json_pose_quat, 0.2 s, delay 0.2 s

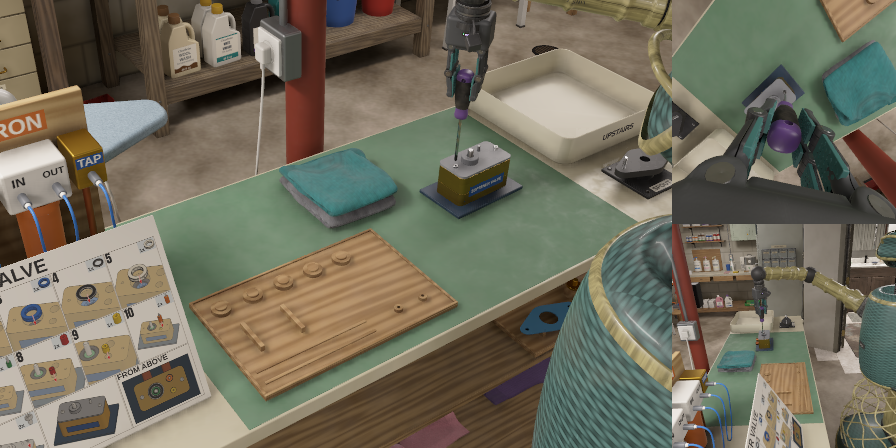R 731 -323 271, 1 -5 -100, 87 50 -1, 31. Base. Camera -243 816 1043, 61 -52 -60, -63 -77 3
{"arm": {"position": [0.731, -0.323, 0.271], "rotation": [0.017, 0.500, 0.866, -0.016], "gripper": 0.031}, "base": [0.000, 0.000, 0.000]}

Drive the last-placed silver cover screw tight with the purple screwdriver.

{"arm": {"position": [0.729, -0.324, 0.271], "rotation": [0.017, 0.256, 0.966, -0.010], "gripper": 0.022}}
